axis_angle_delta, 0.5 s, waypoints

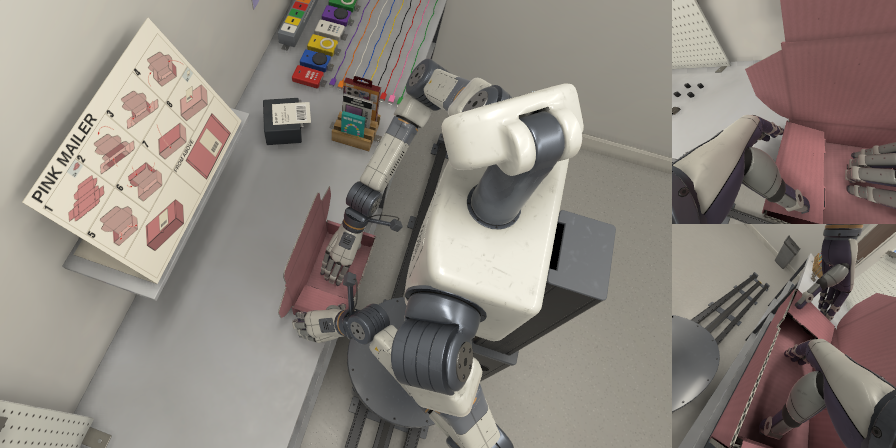R 290 -75 775, 8 2 -100, 8 100 2, 96, tips 16 -11 122, 21 106 124, 4 106 125, -13 107 122, -28 105 102. L 302 91 826, 16 -39 -91, -85 -52 7, 96, tips 16 13 123, 20 -102 125, 4 -106 125, -13 -107 122, -28 -104 102. Base. Camera 163 412 2122, 13 -40 -91, -94 -33 1

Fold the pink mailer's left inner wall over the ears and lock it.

right position: -0.1 -0.3 -1.0; rotation: -0.89 0.43 0.16 1.4; gripper: 8.7; thumb: -0.2 0.3 0.0; index: 0.0 0.0 0.0; middle: 0.1 -0.2 0.1; little: 0.0 0.0 0.0
left position: 0.0 -0.1 -0.7; rotation: 0.90 -0.45 0.00 8.5; thumb: -0.1 -0.3 0.1; index: 0.1 -0.4 -0.1; middle: 0.0 0.0 0.1; ring: 0.0 0.0 0.0; little: 0.0 0.0 0.0
base: 0.0 0.0 0.0
